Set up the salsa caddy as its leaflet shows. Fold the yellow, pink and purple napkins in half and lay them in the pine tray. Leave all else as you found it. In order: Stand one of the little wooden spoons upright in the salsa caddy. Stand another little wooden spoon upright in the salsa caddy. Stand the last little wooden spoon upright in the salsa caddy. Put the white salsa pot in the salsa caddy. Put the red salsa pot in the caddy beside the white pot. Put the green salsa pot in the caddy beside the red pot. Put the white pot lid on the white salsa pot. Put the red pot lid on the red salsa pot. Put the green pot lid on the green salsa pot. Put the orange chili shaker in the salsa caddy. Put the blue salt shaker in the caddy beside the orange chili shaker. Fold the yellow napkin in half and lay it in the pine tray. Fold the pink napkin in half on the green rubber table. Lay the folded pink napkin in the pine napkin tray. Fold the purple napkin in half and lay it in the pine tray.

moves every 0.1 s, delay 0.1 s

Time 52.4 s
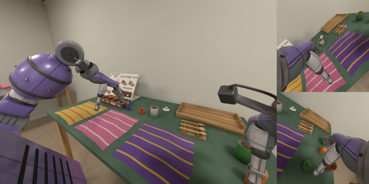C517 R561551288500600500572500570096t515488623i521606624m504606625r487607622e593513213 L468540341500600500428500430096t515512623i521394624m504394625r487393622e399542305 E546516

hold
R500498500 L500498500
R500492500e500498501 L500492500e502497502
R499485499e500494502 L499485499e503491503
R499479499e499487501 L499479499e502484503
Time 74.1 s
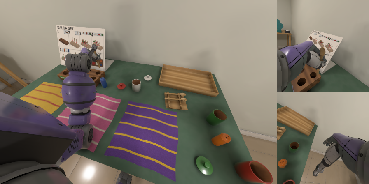C548 R615554274500600500547500588096t515488623i521606624m504606625r487607622e613527180 L435568381531561573578527444000t515457623i521448625m504449625r487449621e437599278 E528548

L458502513506492492500t501492497i500506498
L458503513506492492500t501491497
L458504513506493492500t502490496i499507497m500502499r501502499
L459505513505493492500
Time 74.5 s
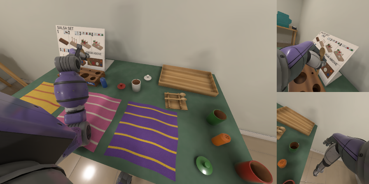C548 R615554274500600500547500588096t515488623i521606624m504606625r487607622e613527180 L414569387529549582588520457000t515457623i521448625m504450624r487449622e435597280 E528548

L459507514505494493500
L460509514504495495500r500501500e487492507
L459510513503495495500e484491507
L460511513503495496500
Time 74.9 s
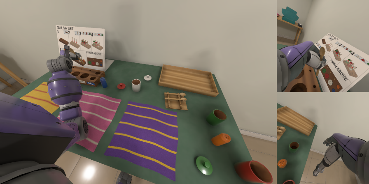C548 R615554274500600500547500588096t515488623i521606624m504606625r487607622e613527180 L396572394527541587593514465000t515457623i520448625m504450624r488450621e429594283 E528548

L461513514503496496500
L461514514503496496500
L462513513503496496500
L469510511502496497500
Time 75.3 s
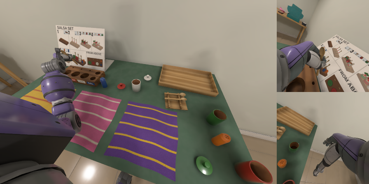C548 R615554274500600500547500588096t515488623i521606624m504606625r487607622e613527180 L381577399525536590595510470000t515457623i520448625m504450624r488450621e424590286 E528548

L478507508501497498500
L489504504501499499500
hold
hold
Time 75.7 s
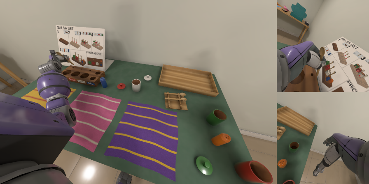C548 R615554274500600500547500588096t515488623i521606624m504606625r487607622e613527180 L371580402523532592596507474000t515457623i520448625m504450624r488450621e420586289 E528548

hold
hold
L500500500
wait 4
L500500501499500501500
L500501501497500502500
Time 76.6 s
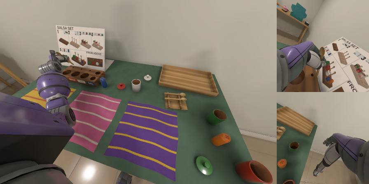C548 R615554274500600500547500588096t515488623i521606624m504606625r487607622e613527180 L371580403523533592596507474000t515457623i520448625m504450624r488450621e420586289 E528548

L501501502496500503500
L501501502496500504500
L500501502495500504500i500507498
L500501502495500504500
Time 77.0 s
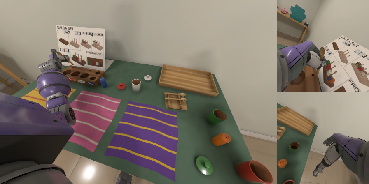C548 R615554274500600500547500588096t515488623i521606624m504606625r487607622e613527180 L371580403521538590596510473000t515457623i520448625m504450624r488450621e420585290 E528548

L501500503495500505500
L501501503495500505500
L501501502495500505500
L501502502495500504500
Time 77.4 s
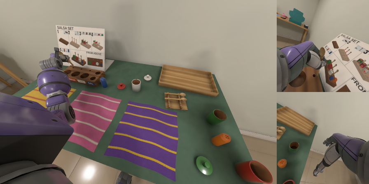C548 R615554274500600500547500588096t515488623i521606624m504606625r487607622e613527180 L371581404518546587595514473000t515457623i521448625m504450624r488450621e419584291 E528548

L501501502495500504500
L501501503495500505500
L501501503495500505500
L501501502495500504500
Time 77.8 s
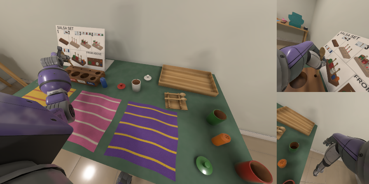C548 R615554274500600500547500588096t515488623i521606624m504606625r487607622e613527180 L371582405514555583594519471000t515457623i521448625m504450624r488450621e419582293 E528548

L501501502496500504500
L500501502496500504500
L501501502496500504500
L501501502497500503500
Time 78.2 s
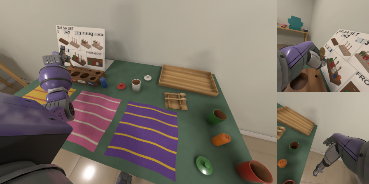C548 R615554274500600500547500588096t515488623i521606624m504606625r487607622e613527180 L371583406511560579593522470000t515457623i521448625m504450624r488450621e419581294 E528548

hold
hold
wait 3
L500502500501500501500
L501504499502500502500
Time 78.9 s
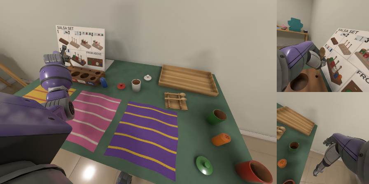C548 R615554274500600500547500588096t515488623i521606624m504606625r487607622e613527180 L372583406509562578592524469000t515457623i521448625m504450624r488450621e419580295 E528548

L501506499502500502500
L501505499503500501500
hold
hold
